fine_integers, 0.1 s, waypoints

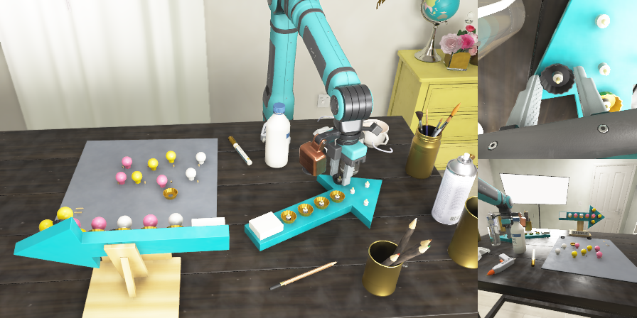R 542 298 43, 0 0 -100, 64 77 0, 38. Camera 1551 369 834, -75 -27 -60, -33 94 0
54187,29751,4329,-10622,-29556,-36,3797

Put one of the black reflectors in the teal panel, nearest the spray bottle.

54184,29748,4341,-10494,-29622,-28,3407
